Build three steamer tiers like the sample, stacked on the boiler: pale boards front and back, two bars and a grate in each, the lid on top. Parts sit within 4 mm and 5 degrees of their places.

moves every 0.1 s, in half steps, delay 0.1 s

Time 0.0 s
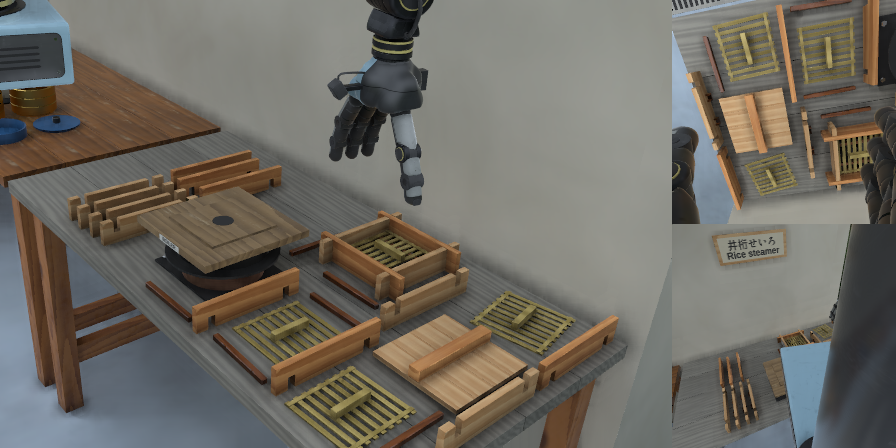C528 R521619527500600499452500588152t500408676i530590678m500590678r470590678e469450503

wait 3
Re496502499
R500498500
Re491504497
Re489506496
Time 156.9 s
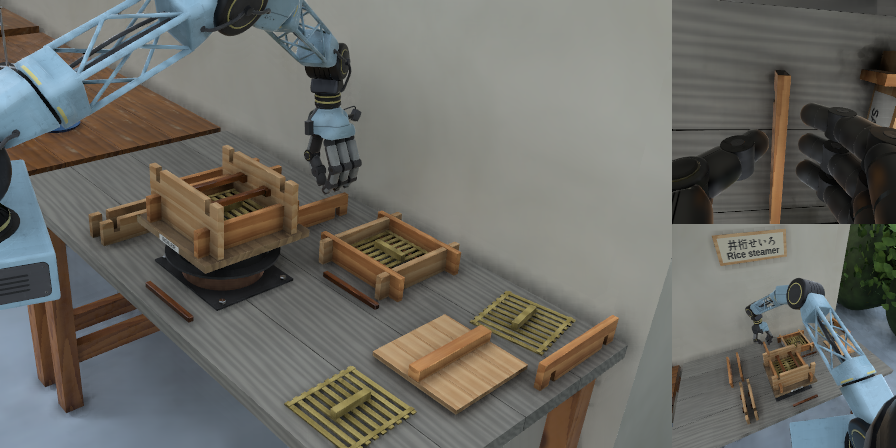C528 R505686662508599491566488426026t500474676i530523678m500524678r470524678e454565576

R486516485
R472534471500502500500
R467546467e505490487
R473546474
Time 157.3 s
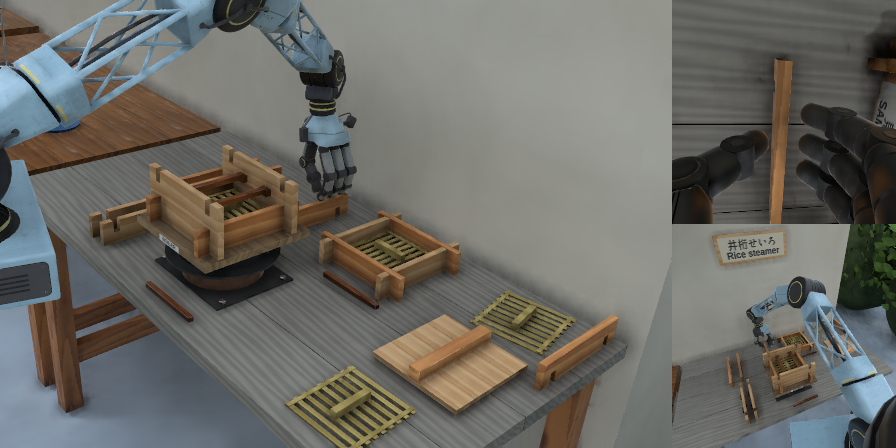C528 R503689659508599491566488426026t500474676i530523678m500524678r470524678e454563575

R486540485
R496526494
R500512500
hold
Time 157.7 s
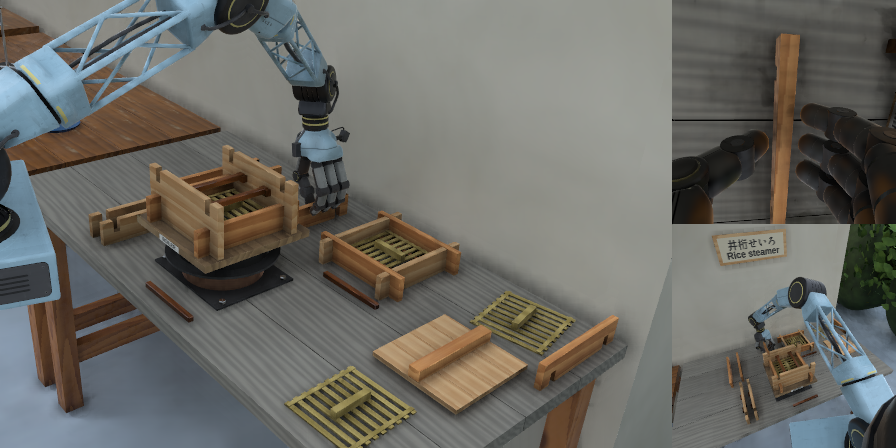C528 R499697656508599491566488426026t500474676i530523678m500524678r470524678e455564575

hold
hold
Rt500505500i500496500m500496500r500496500
Rt500506500i500495500m500494500r500495500
Rt500506500i500495500r500495500
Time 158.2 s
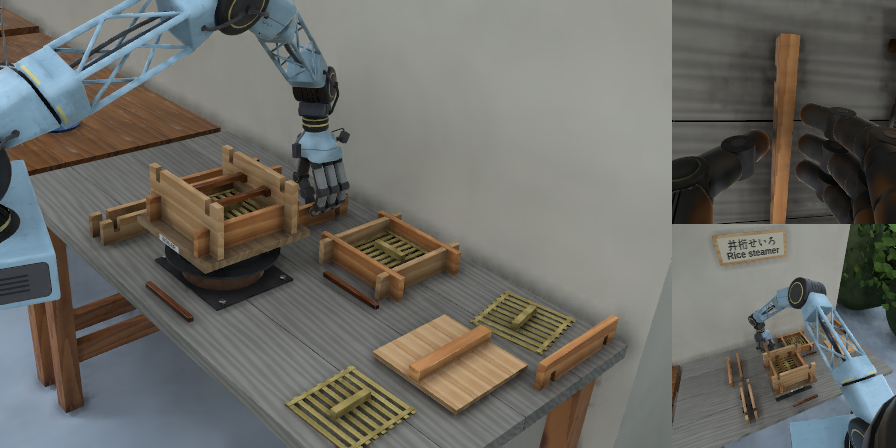C528 R499698656508599491566488425023t500475676i530522678m500522678r470522678e455564575

Rt500506500i500494500m500494500r500495500
Rt500506500i500495500m500494500r500495500
Rt500506500i500494500m500494500r500495500
Rt500501500i500499500m500499500r500494500
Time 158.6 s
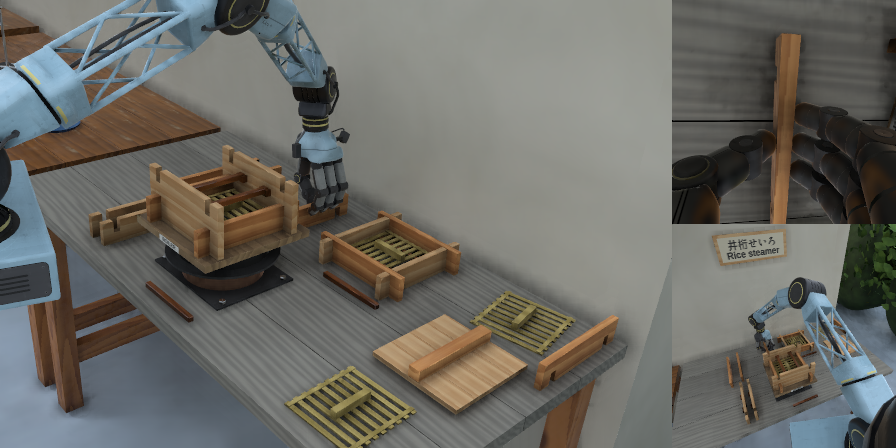C528 R499698656508599491566488425011t500481677i530516679m500516679r470516678e455564575

Rt500503498i500498499m500498499r500499499
Rt500508496i500496498m500495498r500497498
Rt500514494i500494497m500493497r500495497
Rt500516493i500492497m500491496r500493497
Rt500515494m500492497
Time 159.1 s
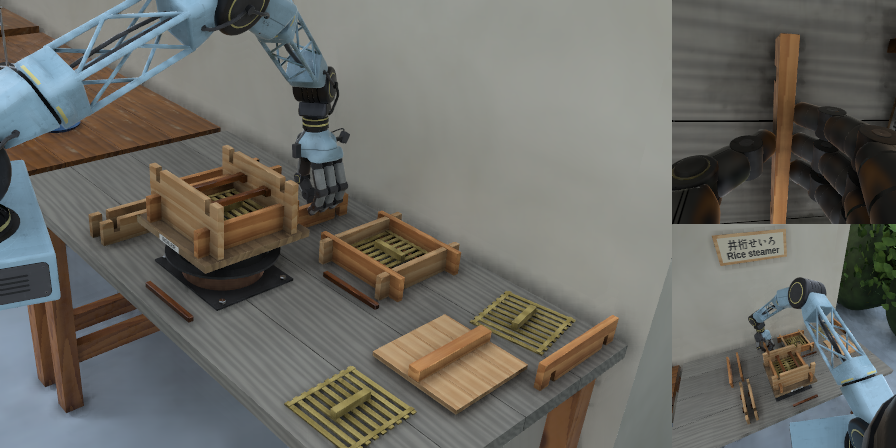C528 R499698656508599491566488425009t500482676i530515678m500515678r470515678e455564575

R500494500
R498482499
R498456499
R500426500
